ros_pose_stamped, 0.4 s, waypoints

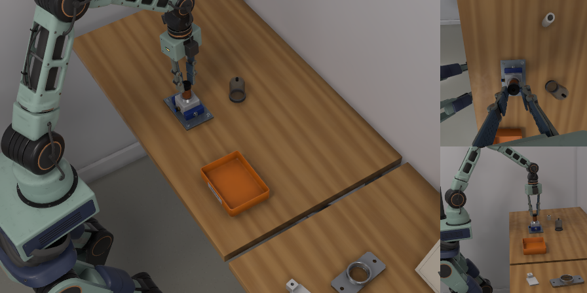R 506 50 118, 0 0 -100, 100 7 0, 30. Camera -272 -1069 1499, 39 49 -78, 76 -65 -3
pose: {position: {x: 0.5059, y: 0.0503, z: 0.1177}, orientation: {x: 0.683, y: 0.731, z: -0.002, w: 0.001}}
gripper: {position: 0.0296}

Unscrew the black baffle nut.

pose: {position: {x: 0.5057, y: 0.0513, z: 0.1178}, orientation: {x: 0.301, y: 0.954, z: -0.002, w: -0.005}}
gripper: {position: 0.0013}
